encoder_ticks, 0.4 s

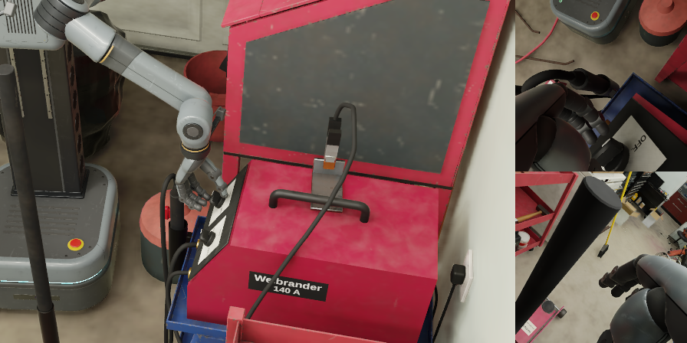R joints 102 35 -55 73 -113 96 -125, 585 60 1146, 0 0 -100, 100 0 0, 96, tips 17 -13 122, 29 106 124, 6 107 125, -18 107 121. L joints 112 16 140 104 76 54 -19, 482 526 821, 25 59 -77, 29 71 64, 42, tips 17 -18 124, 26 -76 125, 6 -76 125, -15 -76 121. Torso joints 561. Camera 1878 532 2215, -73 5 -68, 1 100 6
3209,2446,1427,2879,765,3142,627,96,17,-13,122,29,106,124,6,107,125,-18,107,121,3323,2226,3640,3234,2916,2665,1833,42,17,-18,124,26,-76,125,6,-76,125,-15,-76,121,561

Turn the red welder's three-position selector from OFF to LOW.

3209,2446,1427,2878,765,3142,627,96,17,-13,122,29,106,124,6,107,125,-18,107,121,3323,2227,3640,3235,2916,2665,1832,32,17,-23,124,26,-71,125,6,-71,125,-15,-71,121,561
